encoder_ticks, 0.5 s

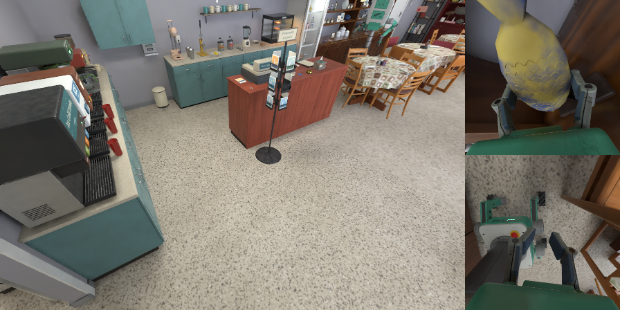R joints 80 9 23 117 -148 -42 -22, 221 -196 621, 0 0 -100, -26 -96 0, 28. L joints 95 4 -10 75 -98 -64 -70, 566 589 843, 19 96 -23, 57 -30 -77, 88. Torso joints 348. Base. Camera -6471 -1608 2044, 51 53 -68, 72 -70 -1
2954,2151,2306,3375,360,1565,1793,28,3124,2094,1937,2903,931,1325,1255,88,348,0,0,2048

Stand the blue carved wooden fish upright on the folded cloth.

2954,2151,2305,3375,361,1565,1793,28,3123,2093,1935,2901,933,1323,1254,73,348,0,0,2048
